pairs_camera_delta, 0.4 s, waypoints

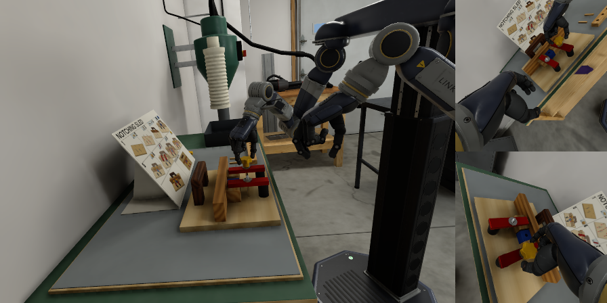R 62 23 806, 11 93 34, -75 30 -59, 30, tips 15 15 124, 15 78 125, 7 43 70, -10 41 62, -22 40 55. L 209 1 536, 10 94 33, 94 2 -35, 38, tips 15 -20 124, 24 -73 125, 7 -73 125, -10 -40 66, -21 -39 60. Base. Camera 417, -11 -94 -33

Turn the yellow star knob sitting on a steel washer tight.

R: position x=-1 y=+0 z=+0 rotation rx=-5.6 ry=-44.3 rz=-15.4 grip=+1 thumb thumb_x=+0 thumb_y=-1 thumb_z=+0 index index_x=+0 index_y=+1 index_z=+0 middle middle_x=-1 middle_y=+0 middle_z=+4 ring ring_x=+0 ring_y=-1 ring_z=+3 little little_x=+1 little_y=-1 little_z=+3 | L: position x=-1 y=+1 z=+0 grip=+1 thumb thumb_x=+0 thumb_y=+0 thumb_z=+0 index index_x=+0 index_y=+0 index_z=+0 ring ring_x=+0 ring_y=+0 ring_z=+0 little little_x=+1 little_y=+0 little_z=-1 | base forward=+0 left=+0 turn_left=+0.0
